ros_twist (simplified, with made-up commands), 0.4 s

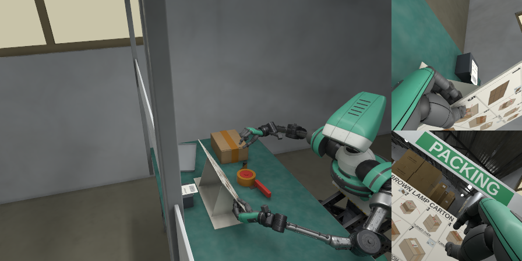R 589 -268 247, 78 21 -60, 58 15 80, 14, tips 15 26 124, 15 67 126, 7 43 74, -10 40 66, -22 39 60. L 733 36 130, 8 -99 9, -89 -3 46, 0, tips 15 -37 124, 21 -51 126, 4 -52 125, -13 -50 123, -28 -50 110. Base. Camera 1107 994 1021, -18 -88 -45, -97 22 -5

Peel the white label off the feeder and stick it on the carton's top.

right_twist: {linear: {x: 0.000, y: 0.000, z: 0.000}, angular: {x: 0.00, y: 0.00, z: 0.00}}
right_gripper: {position: 0.014}
right_thumb: {thumb_x: 0.000, thumb_y: 0.000, thumb_z: 0.000}
right_index: {index_x: 0.000, index_y: 0.000, index_z: 0.000}
right_middle: {middle_x: 0.000, middle_y: 0.000, middle_z: 0.000}
right_ring: {ring_x: 0.000, ring_y: 0.000, ring_z: 0.000}
right_little: {little_x: 0.000, little_y: 0.000, little_z: 0.000}
left_twist: {linear: {x: -0.001, y: 0.027, z: 0.001}, angular: {x: 0.00, y: 0.00, z: 0.00}}
left_gripper: {position: 0.000}
left_thumb: {thumb_x: 0.000, thumb_y: -0.012, thumb_z: -0.004}
left_index: {index_x: 0.000, index_y: 0.005, index_z: -0.002}
left_middle: {middle_x: 0.000, middle_y: 0.000, middle_z: 0.000}
left_ring: {ring_x: 0.001, ring_y: 0.001, ring_z: -0.003}
left_little: {little_x: 0.000, little_y: 0.000, little_z: 0.000}
cmd_vel: {linear: {x: 0.000, y: 0.000}, angular: {z: 0.000}}
